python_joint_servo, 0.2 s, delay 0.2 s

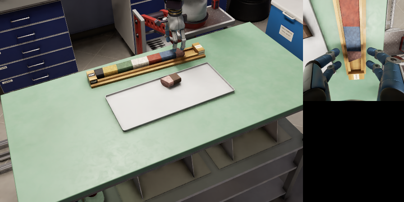R joints 41 8 133 1 39 145, 572 -242 91, 0 1 -100, -99 11 0, 64, tips 19 -40 147, 18 40 147, -18 40 147, -18 -40 147. Torso joints 377. Camera 1713 -820 945, -68 26 -69, 40 91 -4
arm.servo_j([0.721, 0.147, 2.317, 0.011, 0.680, 2.525])
arm.gripper.move(0.064)
arm.move_thumb(0.019, -0.040, 0.147)
arm.move_index(0.018, 0.040, 0.147)
arm.move_middle(-0.018, 0.040, 0.147)
arm.move_ring(-0.018, -0.040, 0.147)
torso.move(0.377)

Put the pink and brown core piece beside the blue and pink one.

arm.servo_j([0.789, 0.219, 2.275, 0.003, 0.650, 2.500])
arm.gripper.move(0.065)
arm.move_index(0.018, 0.041, 0.147)
arm.move_middle(-0.018, 0.041, 0.147)
arm.move_ring(-0.018, -0.041, 0.147)
